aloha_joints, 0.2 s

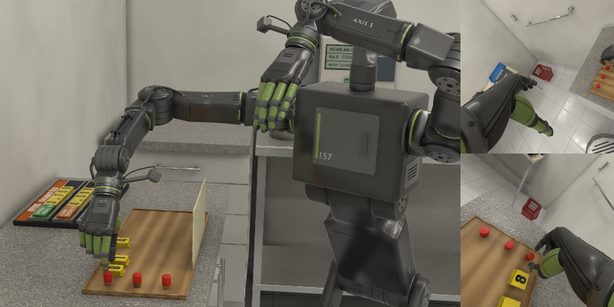R joints 93 62 -107 86 97 -39 -6, 560 -329 64, -1 1 -100, 88 47 -1, 17, tips 15 24 124, 16 70 126, 6 43 74, -10 40 66, -22 39 60. L joints 128 16 -83 95 92 -98 79, 428 -8 402, 0 0 -100, -100 0 0, 96, tips 15 12 123, 21 -106 124, 4 -106 125, -13 -107 122, -28 -104 102. Torso joints 441. Base. Camera 1494 594 671, -80 -53 -27, -56 83 3
[2.234, 0.286, -1.443, 1.661, 1.598, -1.702, 1.379, 1.00, 0.015, 0.012, 0.123, 0.021, -0.106, 0.124, 0.004, -0.106, 0.125, -0.013, -0.107, 0.122, -0.028, -0.104, 0.102, 1.620, 1.078, -1.864, 1.506, 1.692, -0.687, -0.110, 0.18, 0.015, 0.024, 0.124, 0.016, 0.070, 0.126, 0.006, 0.043, 0.074, -0.010, 0.040, 0.066, -0.022, 0.039, 0.060, 0.441, 0.000, 0.000, 0.000]

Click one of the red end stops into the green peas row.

[2.234, 0.285, -1.442, 1.662, 1.599, -1.703, 1.380, 1.00, 0.015, 0.012, 0.123, 0.021, -0.106, 0.124, 0.004, -0.106, 0.125, -0.013, -0.107, 0.122, -0.028, -0.104, 0.102, 1.605, 1.065, -1.857, 1.491, 1.701, -0.673, -0.127, 0.18, 0.015, 0.024, 0.124, 0.015, 0.069, 0.125, 0.006, 0.043, 0.074, -0.010, 0.040, 0.066, -0.021, 0.039, 0.060, 0.441, 0.000, 0.000, 0.000]
